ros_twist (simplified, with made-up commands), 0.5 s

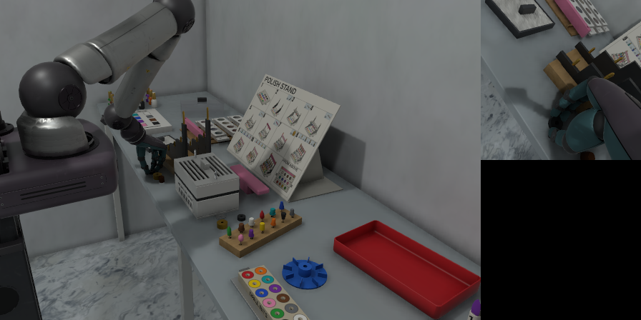R 347 369 16, 0 0 -100, 92 38 0, 14, tips 15 30 125, 24 59 126, 6 61 126, -10 43 58, -22 41 53. Base. Camera -23 -860 599, 45 80 -40, 87 -49 1

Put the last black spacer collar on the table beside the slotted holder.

twist: {linear: {x: 0.000, y: 0.000, z: 0.000}, angular: {x: 0.00, y: 0.00, z: 0.00}}
gripper: {position: 0.021}
thumb: {thumb_x: -0.002, thumb_y: -0.025, thumb_z: 0.004}
index: {index_x: 0.003, index_y: 0.020, index_z: 0.004}
middle: {middle_x: 0.000, middle_y: 0.015, middle_z: 0.003}
ring: {ring_x: 0.000, ring_y: 0.000, ring_z: 0.000}
little: {little_x: -0.001, little_y: 0.001, little_z: -0.001}
cmd_vel: {linear: {x: 0.000, y: 0.000}, angular: {z: 0.000}}
